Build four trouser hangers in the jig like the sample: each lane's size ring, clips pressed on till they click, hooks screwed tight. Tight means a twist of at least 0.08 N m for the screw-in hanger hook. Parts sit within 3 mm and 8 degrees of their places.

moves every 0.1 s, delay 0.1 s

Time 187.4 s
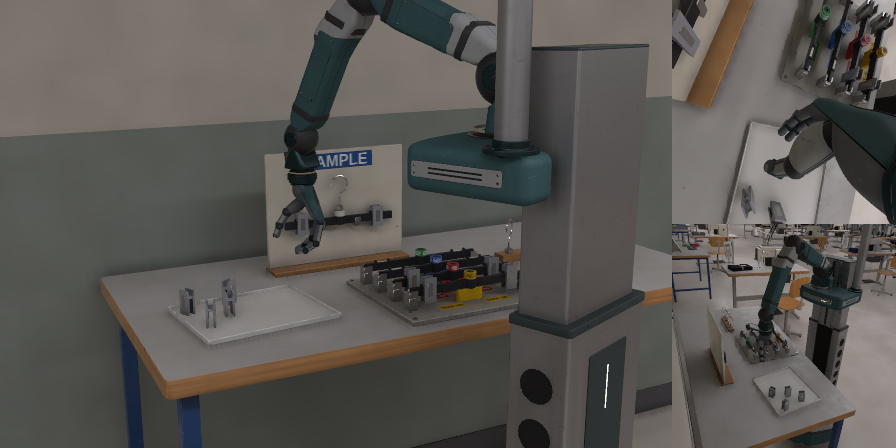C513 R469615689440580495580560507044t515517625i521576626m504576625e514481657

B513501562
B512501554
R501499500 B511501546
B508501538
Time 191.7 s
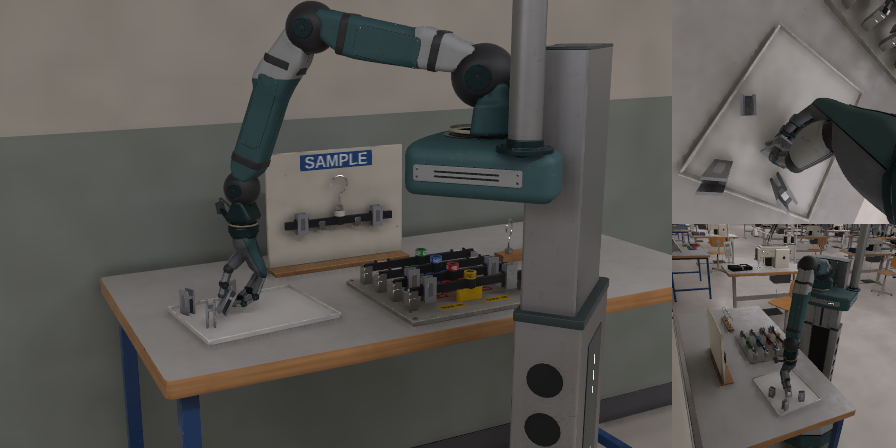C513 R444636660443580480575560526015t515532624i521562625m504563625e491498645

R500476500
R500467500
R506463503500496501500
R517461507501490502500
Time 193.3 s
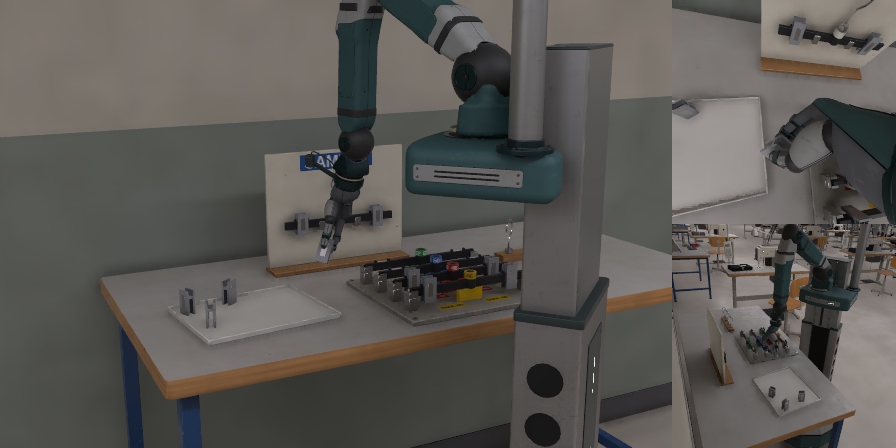C513 R501614681472588461504541591015t515532624i521562625m504563625e524469667

R545500518513479494500
R544499518513479493500
R544499517514479492500
R545500516514480490500t501518494m501493497
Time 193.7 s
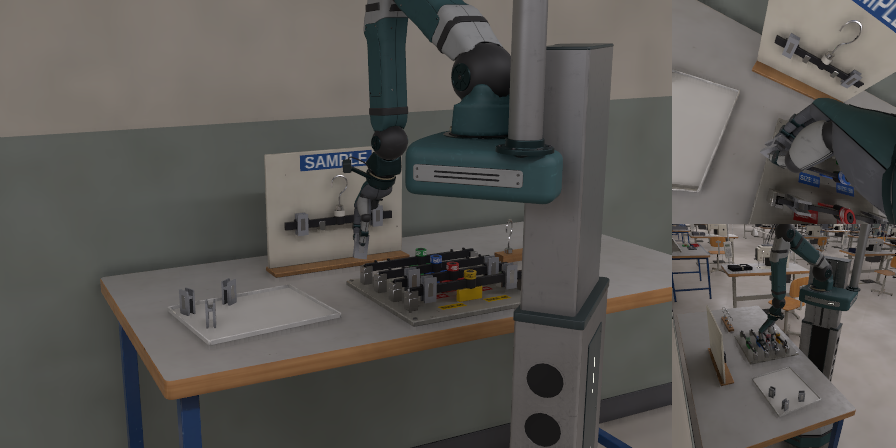C513 R520614689492596474477524594015t515532624i521562625m504563625e535469674

R541506515512482490500
R532515512510486491500
R521516508506491494500
R510508504
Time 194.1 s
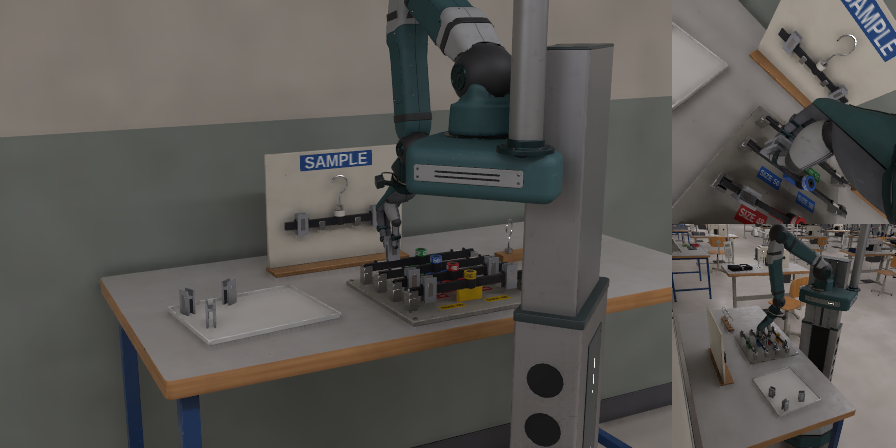C513 R534618694508599488460514590015t515532624i521561625m505563625e542474682

R503501501501499499500
hold
R501500500
hold
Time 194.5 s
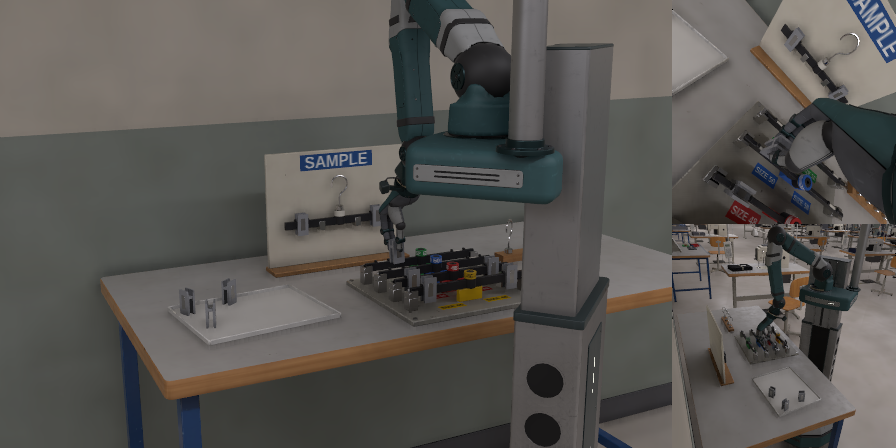C513 R535619694509599489459514590015t515532624i521561625m505563625e543475683

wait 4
R499500500
hold
R499500500
hold
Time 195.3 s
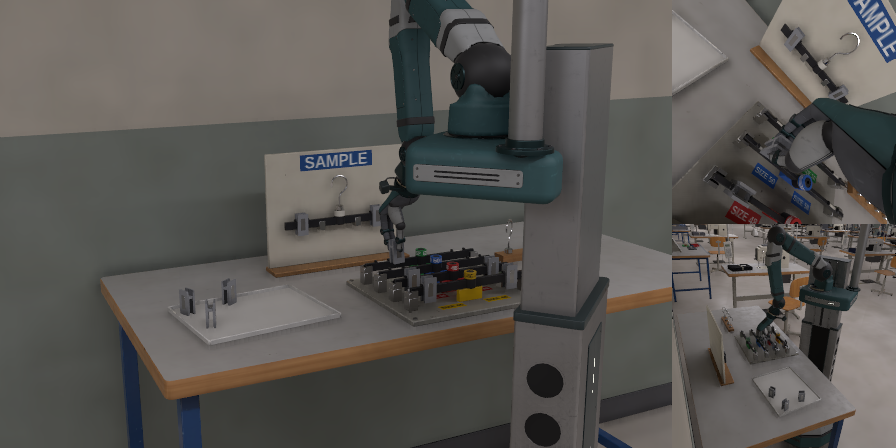C513 R535619694509599489459514590015t515532624i521561625m505563625e543475683

hold
R501502502500504502500
R502505503500506503500t503518494
R502511502500504502500
R501517501
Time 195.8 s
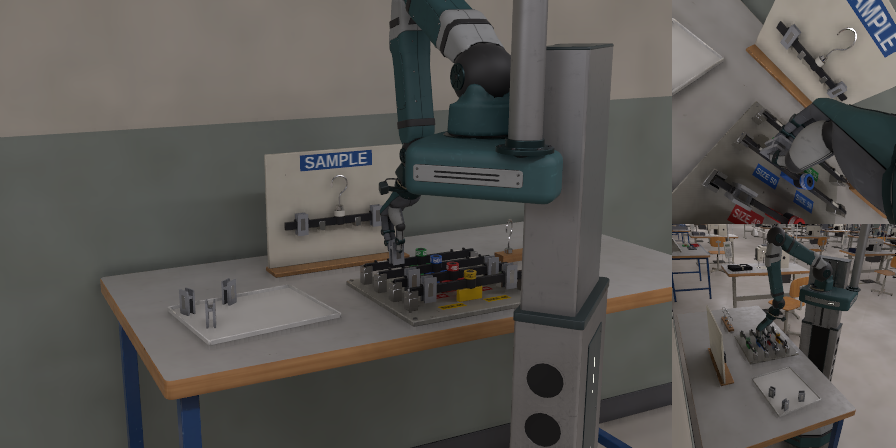C513 R535620695506599488464513592015t515532624i521561625m505563625e543478685

R500521500
R500520500
R500516500
R500511500
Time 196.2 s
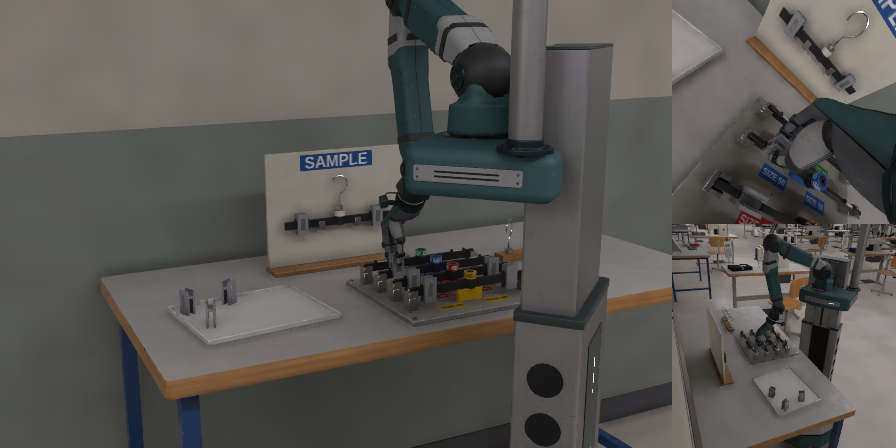C513 R535629695506599488464513592015t515532624i521561625m505563625e541487689

R499506500
R498502499501499500500
R498500499
R499500499500500500500
